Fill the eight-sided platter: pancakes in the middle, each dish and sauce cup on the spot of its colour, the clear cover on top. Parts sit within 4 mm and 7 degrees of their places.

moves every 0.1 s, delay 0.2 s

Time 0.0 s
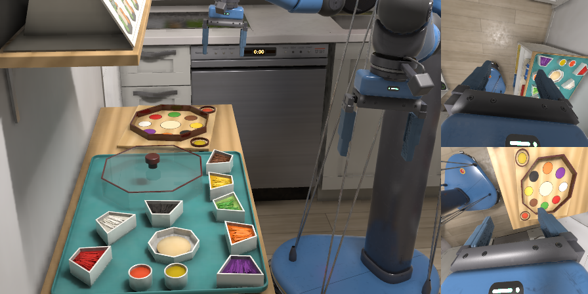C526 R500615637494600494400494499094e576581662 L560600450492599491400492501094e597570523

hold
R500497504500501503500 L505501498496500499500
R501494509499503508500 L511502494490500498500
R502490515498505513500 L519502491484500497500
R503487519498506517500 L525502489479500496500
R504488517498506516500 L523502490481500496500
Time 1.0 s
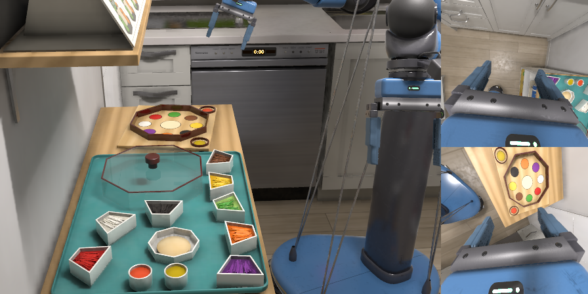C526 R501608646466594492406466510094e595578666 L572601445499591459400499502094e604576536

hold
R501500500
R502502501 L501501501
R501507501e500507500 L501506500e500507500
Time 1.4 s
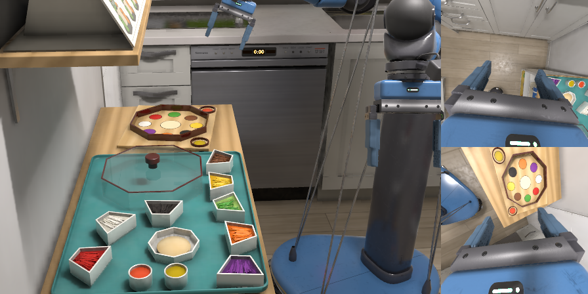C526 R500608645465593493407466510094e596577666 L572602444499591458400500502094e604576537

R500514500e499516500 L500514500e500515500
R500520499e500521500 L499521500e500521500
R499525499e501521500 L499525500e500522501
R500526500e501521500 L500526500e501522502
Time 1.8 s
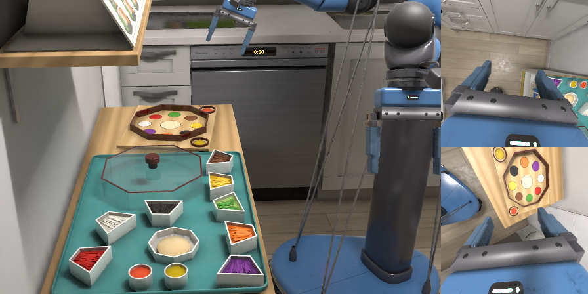C526 R501612646465593493407466510094e596581666 L572605445499591458400500502094e604580537

R500522500e501521500 L500522500e500521501
R501520501e500521500 L501519500e500520500
R500520500e500520500 L501520500e500520500
R500520500e500520500 L500520500e500520500
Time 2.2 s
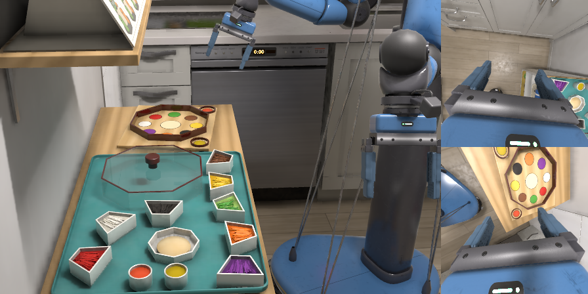C526 R501623645465593493407466510094e597590666 L572616444499591458400500502094e604589537

R500519500e499520499 L500519500e500520500
R500520500e500520500 L500519500e500520500
R500519500e500520500 L500519500e500520500
R500518500e499520500 L500519500e500520500
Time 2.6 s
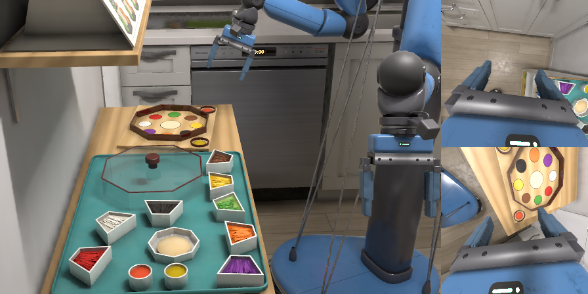C526 R501633646465593493407466510094e597599666 L572626444499591458400500502094e604598537

R500515500e498520499 L500515500e499520499
R500509500e498516499 L500509500e499515498
hold
hold
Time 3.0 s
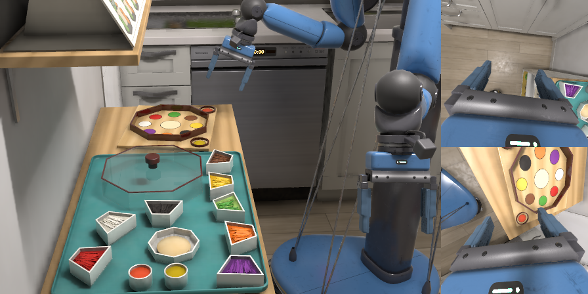C526 R501640646465593493407466510094e596608666 L572633444499591458400500502094e604607537

hold
hold
hold
B500500498
B502500490
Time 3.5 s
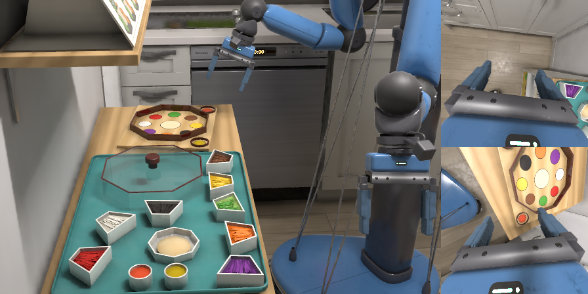C526 R501640646465593493407466510094e596609666 L572633444499591458400500502094e604608537

B505499477
B508498464
B510497454
B512497444
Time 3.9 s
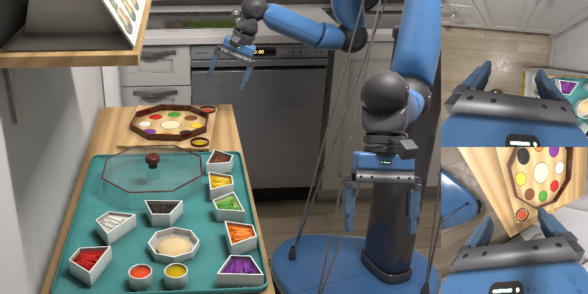C526 R501640650464593494407465515094e597609666 L563634446497591458400500507094e600608537

B514497436
B515496430
B515496427
B515496426
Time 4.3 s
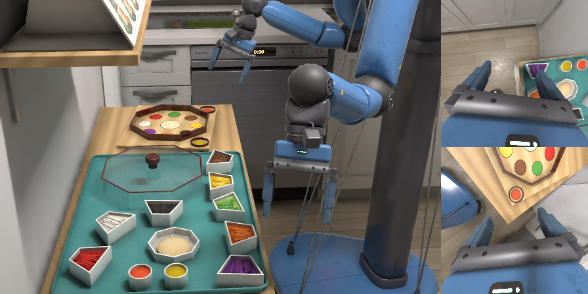C526 R502640669464593501411466531094e599609668 L526634457490591459403500525094e582608539

B516496426
B515496429
B514496433
B512497440
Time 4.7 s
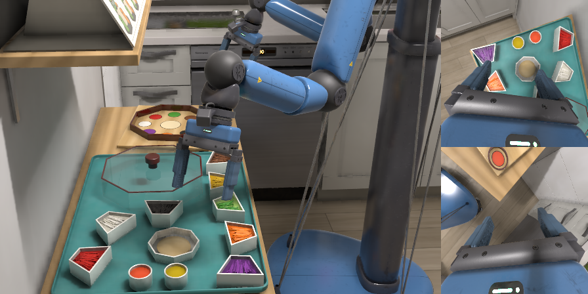C526 R508640689465593508419466548094e603609668 L489634476482591462410500543094e557608547

B511497449
B508498460
B506499471
B503500483
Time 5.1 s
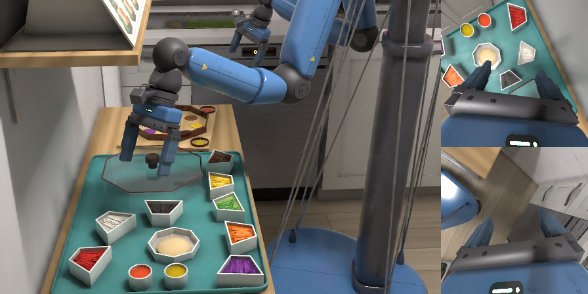C526 R517641707467593514430466562094e607609668 L459634501475591466420500559094e539608558

hold
hold
hold
hold
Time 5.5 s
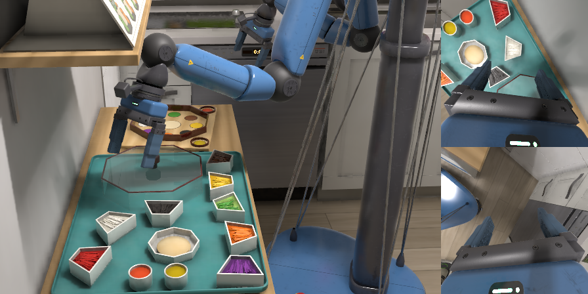C526 R521641712468593516433466566094e608609668 L451634510473591467423500564094e534608562

hold
L509505491501497500460
R501500500 L520511481502494501460
L531519471503491503460
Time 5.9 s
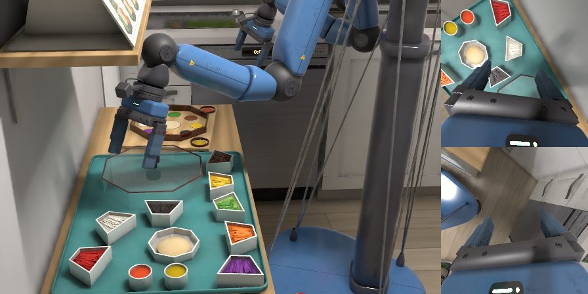C526 R521641711468593516433466566094e608609668 L451634509473591468423500564094e534608562

R501499499 L539524464503488504460
L543528461501487502460
L543531462499487499460
L542532465498486497500
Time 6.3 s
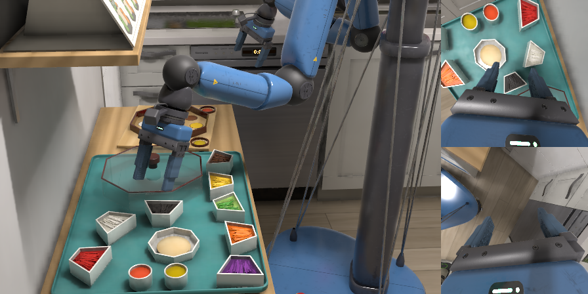C526 R521640711468593516433466566094e608609668 L466643496475591467414494551055e541610562

L539530469497487496500
L528522478497491497500
L517513487498495498500
L507506494
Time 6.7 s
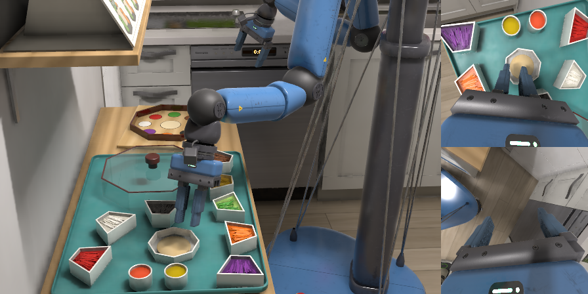C526 R521640711468593516433466566094e608609668 L483656481485591461406499534023e546611562

hold
hold
hold
L500505499
L499511498
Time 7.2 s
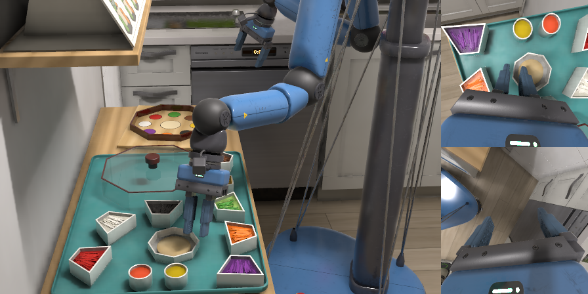C526 R521640711468593516433466566094e608609668 L486659479487591460405500531023e547611562

L499515497
L499515497
L499511498
L500506499500500500477
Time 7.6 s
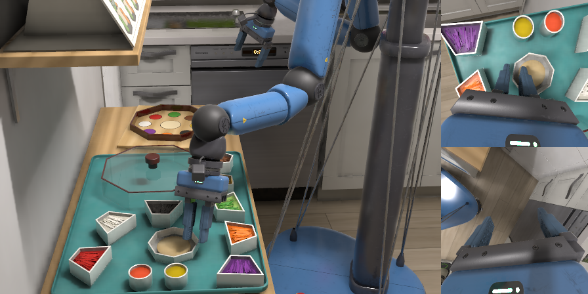C526 R521640711468593516433466566094e608609668 L486663478487591460405500531023e547611561

L500503500
hold
hold
hold
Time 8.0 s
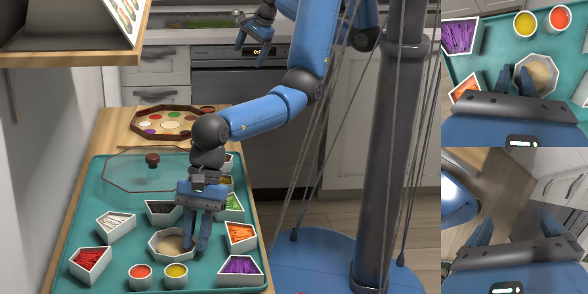C526 R521640711468593516433466566094e608609668 L486666477487591460405500531023e546611561

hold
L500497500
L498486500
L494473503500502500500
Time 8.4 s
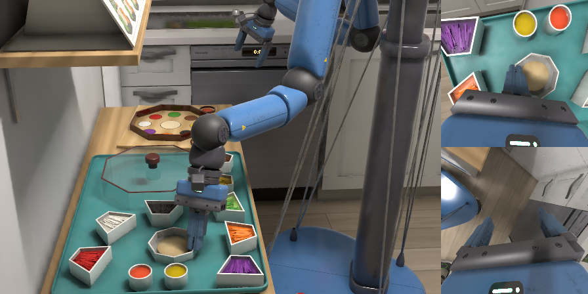C526 R521640711468593516433466566094e608609668 L486666477487591460405500531002e546611561

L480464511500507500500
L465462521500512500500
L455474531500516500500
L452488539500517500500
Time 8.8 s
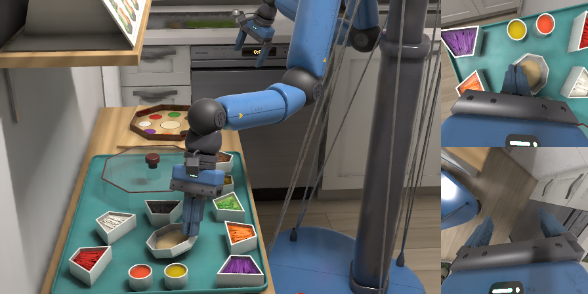C526 R521640711468593516433466566094e608609668 L481656479485591460407500536005e545611560

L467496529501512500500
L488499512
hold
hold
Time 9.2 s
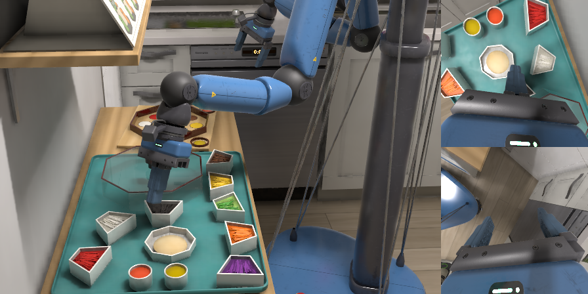C526 R521641711468593516433466566094e608609668 L463649493477591464416501555000e540610561

L508503495500497500518
L516508489500493500500
L527513483500488500500
L534515478500485500500
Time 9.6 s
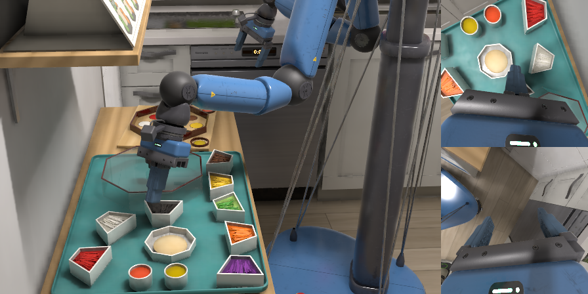C526 R521640711468593516433466566094e608609668 L464649493478591464416500554000e541610561

L536516478500485500500
L532514481500487500500
L523510486500491500500
L513505492499494500500
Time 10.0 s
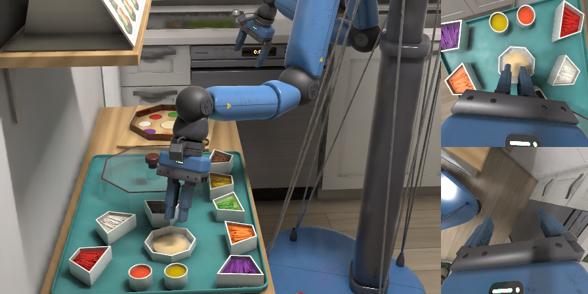C526 R521640711468593516433466566094e608609668 L478656484485591461407500536018e545611561

L505502497
hold
hold
L500506499
